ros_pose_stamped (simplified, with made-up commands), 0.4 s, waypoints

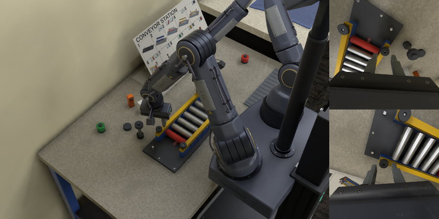R 421 -98 118, 0 0 -100, -45 89 0, 37. L 418 172 126, 1 -12 -99, 91 42 -4, 34. Base. Camera -293 905 1447, 43 -47 -77, -76 -65 -3
right_pose: {position: {x: 0.4212, y: -0.0976, z: 0.1179}, orientation: {x: -0.234, y: 0.972, z: -0.001, w: 0.000}}
right_gripper: {position: 0.0371}
left_pose: {position: {x: 0.4177, y: 0.1717, z: 0.1262}, orientation: {x: 0.535, y: 0.843, z: -0.046, w: 0.036}}
left_gripper: {position: 0.0343}
base: {forward: 0.0000, left: 0.0000, turn_left: 0.000}

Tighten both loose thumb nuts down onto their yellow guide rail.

right_pose: {position: {x: 0.4212, y: -0.0974, z: 0.1179}, orientation: {x: -0.234, y: 0.972, z: 0.000, w: 0.000}}
left_pose: {position: {x: 0.4183, y: 0.1703, z: 0.1240}, orientation: {x: 0.230, y: 0.973, z: -0.025, w: 0.009}}
base: {forward: -0.0001, left: 0.0001, turn_left: 0.000}
